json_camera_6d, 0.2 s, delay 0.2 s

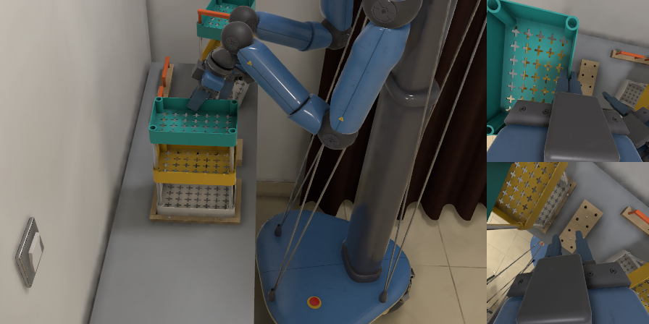R -72 -178 1656, -32 84 43, -69 -52 50, 30. L -125 -150 1532, -50 62 61, 2 -69 72, 6. Base. Camera 1264, 3 -72 -70
{"right": {"position": [-0.072, -0.178, 1.656], "rotation": [-0.650, 0.133, -0.748, -0.687, -0.522, 0.505], "gripper": 0.030}, "left": {"position": [-0.125, -0.150, 1.532], "rotation": [-0.867, -0.372, -0.330, 0.022, -0.692, 0.722], "gripper": 0.006}, "base": [0.000, 0.000, 0.000]}

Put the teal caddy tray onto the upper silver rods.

{"right": {"position": [-0.072, -0.178, 1.655], "rotation": [-0.651, 0.133, -0.748, -0.687, -0.522, 0.505], "gripper": 0.030}, "left": {"position": [-0.125, -0.149, 1.532], "rotation": [-0.867, -0.373, -0.330, 0.022, -0.691, 0.723], "gripper": 0.022}, "base": [0.000, 0.000, 0.000]}
